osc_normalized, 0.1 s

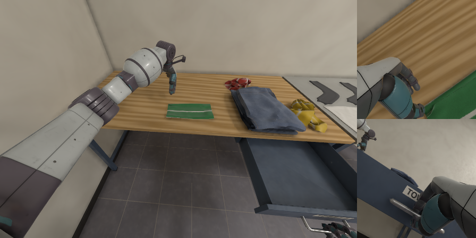R 307 -573 695, 82 0 -57, 57 1 82, 0, tips 21 46 152, 29 65 153, 5 67 153. L 936 113 887, -43 0 -90, -90 0 43, 35, tips 22 -31 153, 30 -86 154, 6 -86 154. Base. Head 5 45. Camera 236 7 1327, 70 6 -71, 9 -100 0

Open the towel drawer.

[-0.007, 0.004, 0.010, 0.000, 0.000, 0.000, 1.00, -0.009, -0.072, 0.039, 0.001, 0.046, 0.024, 0.002, 0.023, 0.015, 0.000, 0.000, 0.000, 0.000, 0.000, 0.000, 0.40, 0.000, 0.000, 0.000, 0.000, 0.000, 0.000, 0.000, 0.000, 0.000, 0.000, 0.000, 0.000, 0.000, 0.000]
